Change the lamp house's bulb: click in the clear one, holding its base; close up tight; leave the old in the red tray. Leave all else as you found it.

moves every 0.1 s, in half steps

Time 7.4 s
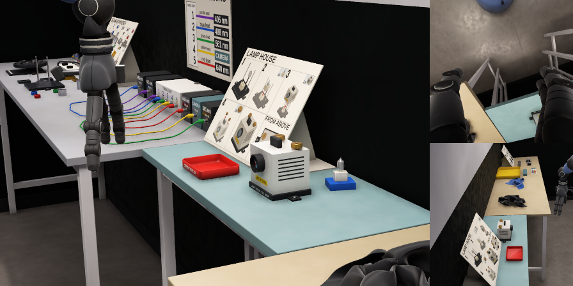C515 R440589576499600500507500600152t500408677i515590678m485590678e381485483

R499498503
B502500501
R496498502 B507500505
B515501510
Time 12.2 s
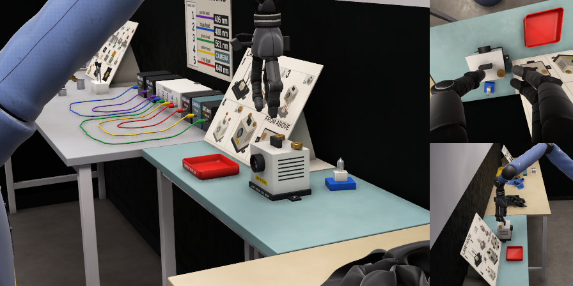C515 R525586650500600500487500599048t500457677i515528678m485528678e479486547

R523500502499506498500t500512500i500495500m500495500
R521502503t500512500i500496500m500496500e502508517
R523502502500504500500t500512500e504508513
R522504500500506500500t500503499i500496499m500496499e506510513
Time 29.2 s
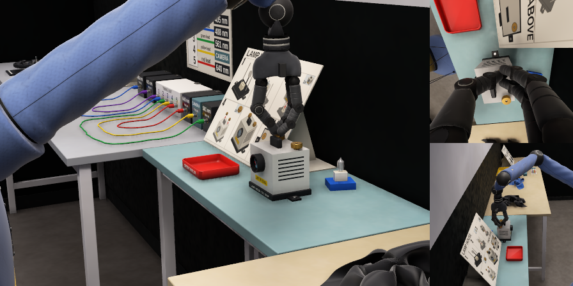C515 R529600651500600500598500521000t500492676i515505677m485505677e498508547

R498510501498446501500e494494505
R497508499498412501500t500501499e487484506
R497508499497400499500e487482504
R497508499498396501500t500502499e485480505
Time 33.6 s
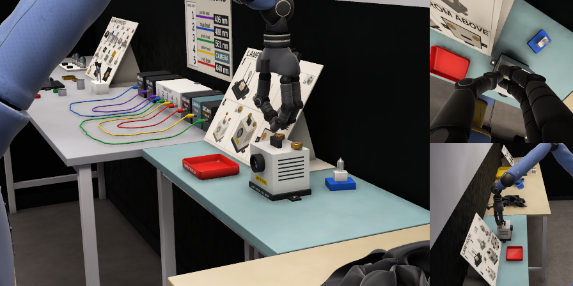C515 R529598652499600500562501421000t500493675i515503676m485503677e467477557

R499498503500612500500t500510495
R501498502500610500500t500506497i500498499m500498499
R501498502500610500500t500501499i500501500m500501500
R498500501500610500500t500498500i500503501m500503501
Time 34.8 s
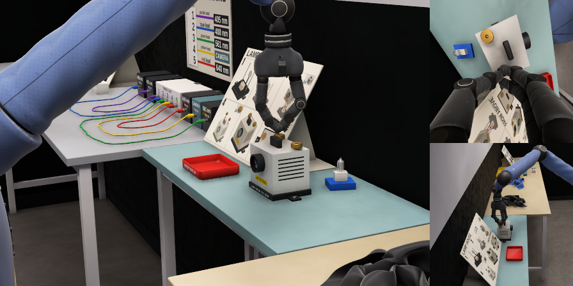C515 R531598651501600500401500515000t500492676i515505678m485505677e491499548

R496498500500600500500i500499499m500499500
R497500499500600500500t500502499e521530501
R497498499500594500500
R496498500500588500500t500501500i500499500
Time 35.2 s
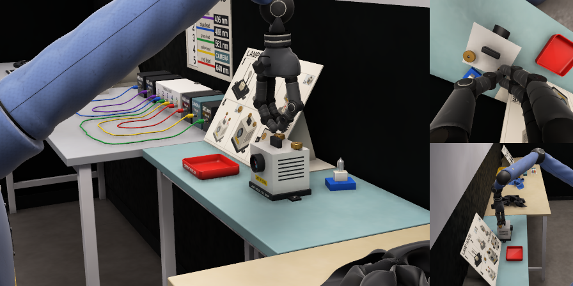C515 R530598651501600500435501576000t500492676i515505677m485505677e495504547

R494498501501586502500e503506505
R496498500500586500500t500501500e496496506
R494496501500584500500
R495498503500584500500e504506503
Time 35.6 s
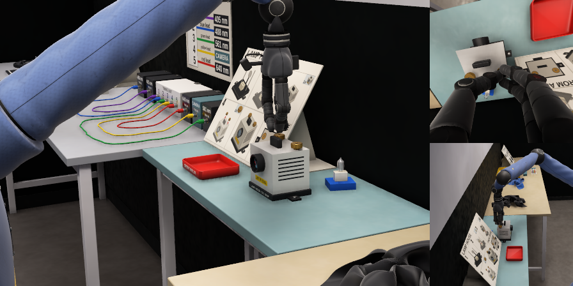C515 R530598651500600500494500600000t500492676i515505678m485505677e496505547

R498500501500586500500e495496504
R495498503500586500500
R495496503502586499500e505510502
R496498502502584499500e496498502
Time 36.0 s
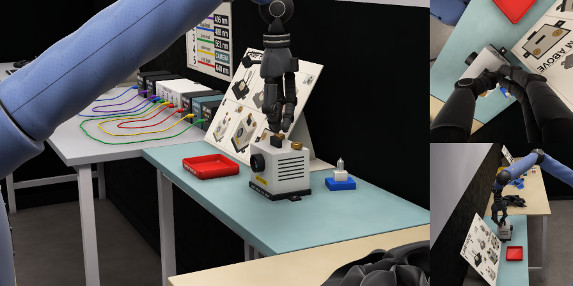C515 R530598651500600500555500584000t500492676i515505678m485505677e496505547

R496498502500586500500
R495496503500588500500e513518503
R497498504502592499500e512516501
R496504502502580499500e507510501
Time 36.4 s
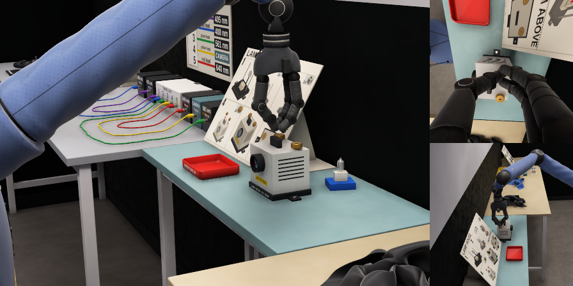C515 R529598652500600500595500532000t500492676i515505678m485505677e496507547

R496514502500544500500
R496518502500514500500
R496512502
R496508502500484500500t500506497i500495498m500494498
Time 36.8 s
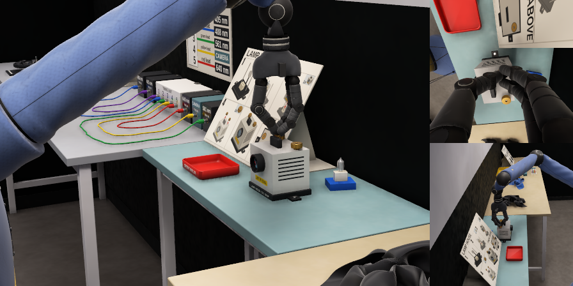C515 R529599652500600500598500521000t500492676i515505677m485505677e497508547

R497508499498446501500t500512494i500492496m500491496
R497508499498412501500t500518491i500486494m500486494e489486505
R497508499498398501500e485478505
R499506498498396501500t500517491i500488495e483478506
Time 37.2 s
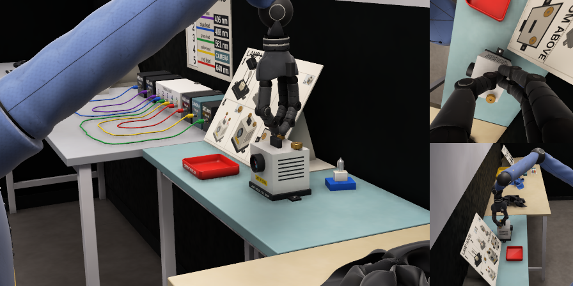C515 R529600651500600499568501574000t500493676i515503676m485502676e495504547

R500506500500396500500
R500506500500396500500e482478504
R501506502499398498500
R501506502499394498500
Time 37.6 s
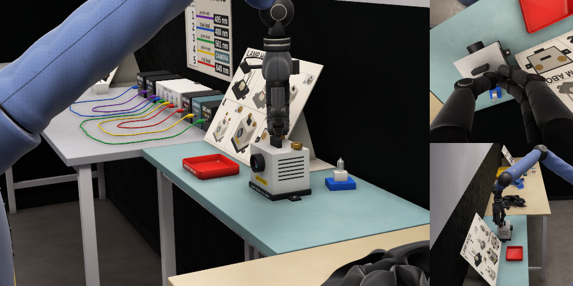C515 R530600651500600499500501600000t500492676i515502676m485501676e490498548

R502506504500394500500e476474510
R500506504500392500500
R501506506499392498500
R501506506499390498500e473474513
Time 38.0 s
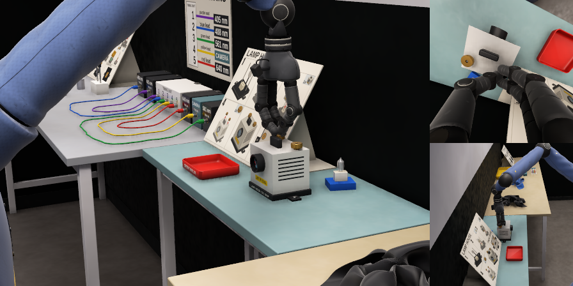C515 R530600651500600499429501570000t500492676i515501676m485501676e484491551

R499506507500390500500
R496506506500390500500e469474513
R496506506500388500500
R495506507500388500500
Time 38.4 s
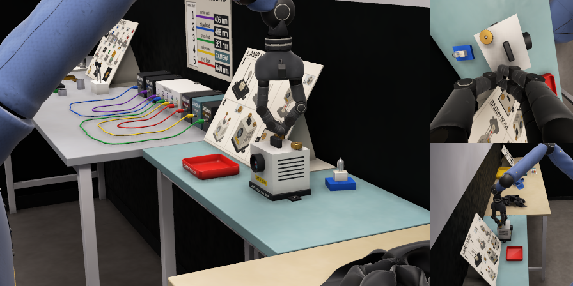C515 R531600651501600500400501498000t500492676i515501676m485501676e476484554

R495506507500386500500e467474519
R495506507500382500500e462472523
R492506506500382500500e461476526
R492506506500382500500
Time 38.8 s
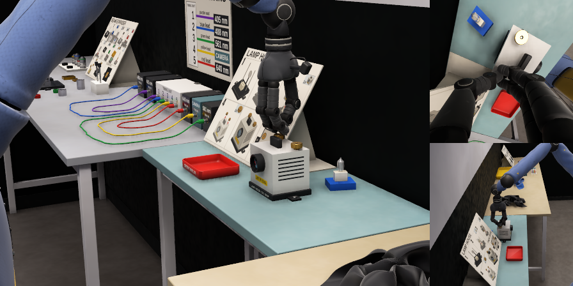C515 R531600652500600500436500423000t500492676i515501676m485501676e467478558

R491506504500382500500
R492506502500384500500
R492506502500390500500
R492506502498394501500e483494520
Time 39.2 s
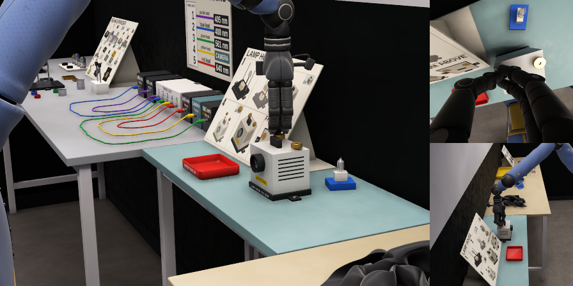C515 R530600652500600500513500401000t500493675i515501676m485501676e458473563

R494506501498398501500e496502511
R494506501500400500500e504506503
R494506501500402500500e507506501
R496506500500402500500t500513494i500493497m500494497e508506503
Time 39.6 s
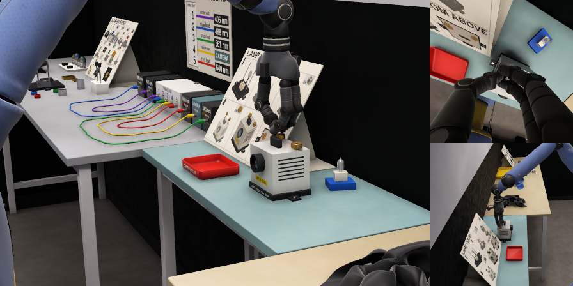C515 R529600652500600500575500434000t500493675i515502676m485501676e456473564

R496506500498402501500e508506503
R496506500498402501500e508506503
R496506500500402500500t500514493i500492496m500493496e508506503
R496506500500404500500e508506503
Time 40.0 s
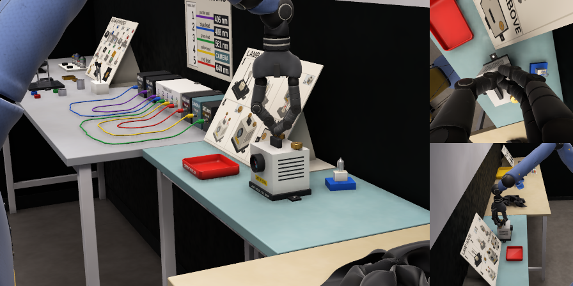C515 R529600652499600500600501499000t500493675i515502676m485502676e456472564

R496506500499434498500t500517491i500489495m500489495e508508503
R496506502499470498500
hold
hold
R496494502
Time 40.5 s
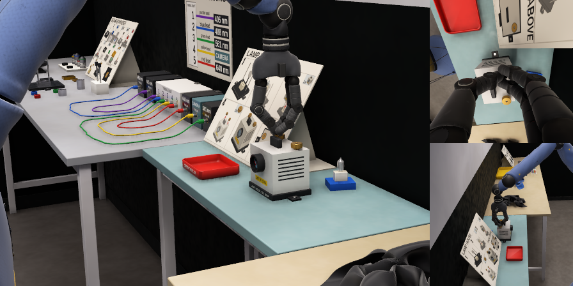C515 R529600651500600500598500520000t500493675i515502676m485502676e456472564

R496484502498506501500
R499484503500548500500
R497490504500594500500t500512494i500492497m500493497
R499496503501614502500
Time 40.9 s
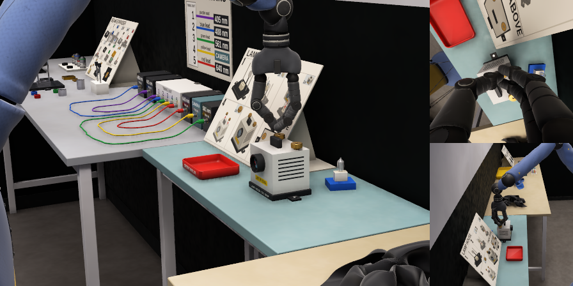C515 R529598652500600500599500485000t500494675i515502676m485502676e459474561

R499498503502616499500i500493497
R499498503500614500500t500511495i500494497m500494497
R497496504500614500500
R500498504500614500500t500510495m500495497
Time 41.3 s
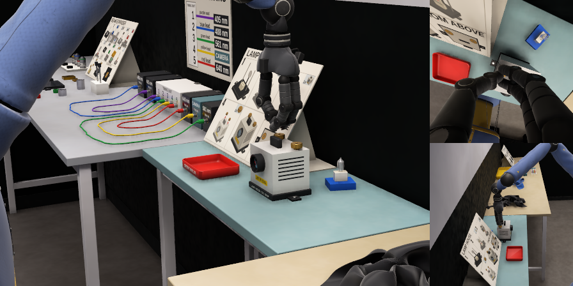C515 R530597652500600501553501415000t500493675i515503677m485503676e470479555

R499500503500612500500t500505497i500498499m500498499
R498500501500610500500t500501499i500501500m500501500
R498498501500608500500t500499500i500503501m500503501
R498498501500608500500i500502501m500502501
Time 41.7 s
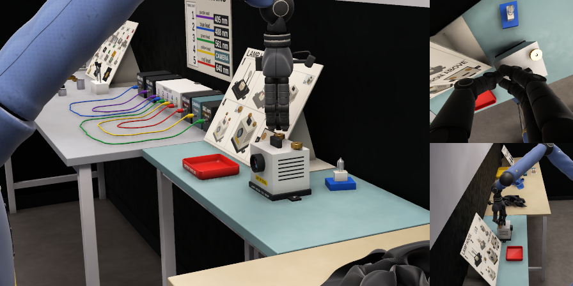C515 R530597652500600501474501403000t500492675i515504677m485504677e479487551

R501498502500606500500e535534498
R500500500498606501500
R498498501500604500500
R499500498500604500500
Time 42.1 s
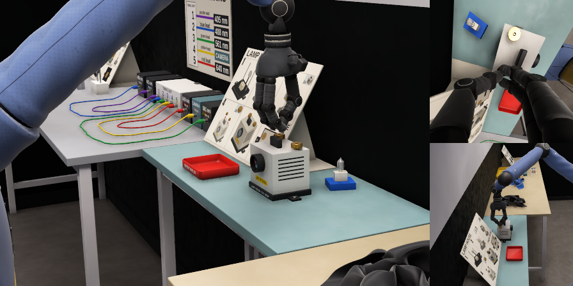C515 R530598652501600501413501450000t500492676i515505677m485505677e486494549

R498498496501604502500e528534497
R497498499500602500500
R496498500500600500500
R496498500500600500500
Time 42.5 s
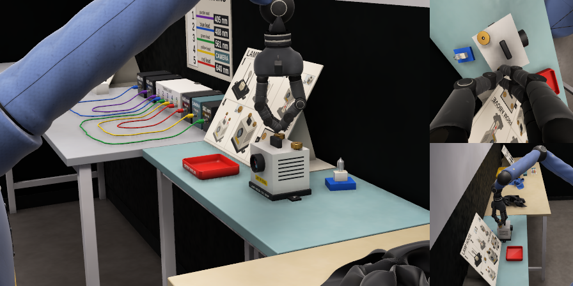C515 R530597652501600500403501524000t500492676i515505677m485505677e492500547

R497500499500598500500e520528504
R496498500500594500500
R496498500500588500500
R496498500501586502500t500501500i500499500e503506505
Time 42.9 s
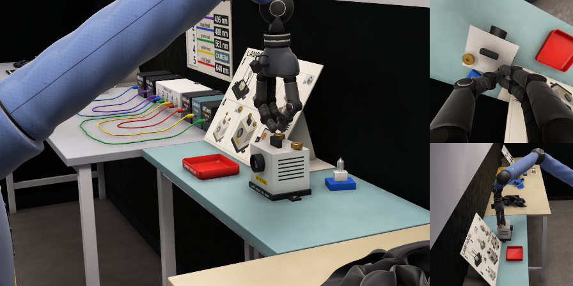C515 R530597651501600500442500581000t500492676i515505677m485505677e496506547

R496498502501586502500e495494507
R494496501500586500500
R494498501500586500500e504506505
R496500500500586500500i500500499e498498505
